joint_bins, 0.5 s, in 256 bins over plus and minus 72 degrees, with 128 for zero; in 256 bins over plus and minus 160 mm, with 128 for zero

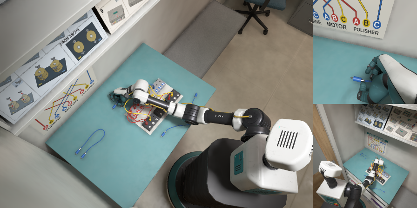R joints 46 13 57 22 -56 30, 709 -311 19, 25 47 -85, 88 -48 -1, 14, tips 17 27 107, 17 67 108, 7 44 74, -10 40 66, -21 39 60. Torso joints 340. Base. Camera 448 212 1272, 1 -41 -91, -99 -15 5

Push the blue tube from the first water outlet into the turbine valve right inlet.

132 126 115 131 136 119 39 128 128 128 128 128 128 128 128 128 128 128 128 128 128 128 128 128 128 128
